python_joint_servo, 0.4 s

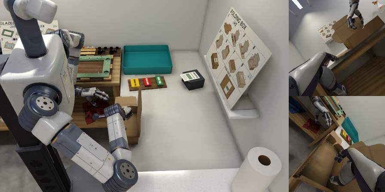R joints 53 32 -94 124 28 -56 15, 352 31 903, 24 -3 -97, 15 99 0, 50, tips 15 14 124, 24 79 125, 6 79 125, -10 40 65, -22 40 59. L joints 16 64 -120 93 84 90 -29, 218 329 785, 67 -22 -71, -67 22 -71, 96, tips 16 12 123, 24 -106 124, 6 -106 125, -10 -40 66, -21 -39 60. Torso joints 796. Base. Camera 328 -779 1854, 11 72 -68, 99 -15 1
right.servo_j([0.926, 0.558, -1.637, 2.164, 0.496, -0.969, 0.253])
right.gripper.move(0.050)
right.move_thumb(0.015, 0.014, 0.124)
right.move_index(0.024, 0.079, 0.125)
right.move_middle(0.006, 0.079, 0.125)
right.move_ring(-0.010, 0.040, 0.065)
right.move_little(-0.022, 0.040, 0.059)
left.servo_j([0.277, 1.124, -2.088, 1.615, 1.460, 1.569, -0.499])
left.gripper.move(0.096)
left.move_thumb(0.016, 0.012, 0.123)
left.move_index(0.024, -0.106, 0.124)
left.move_middle(0.006, -0.106, 0.125)
left.move_ring(-0.010, -0.040, 0.066)
left.move_little(-0.021, -0.039, 0.060)
torso.move(0.796)
base.move(0.000, 0.000, 0.000)

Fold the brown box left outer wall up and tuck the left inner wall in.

right.servo_j([0.798, 0.514, -1.671, 2.004, 0.314, -0.860, 0.300])
right.move_ring(-0.010, 0.040, 0.066)
right.move_little(-0.021, 0.040, 0.059)
left.servo_j([0.272, 1.023, -2.060, 1.461, 1.505, 1.549, -0.433])
left.move_ring(-0.010, -0.041, 0.066)
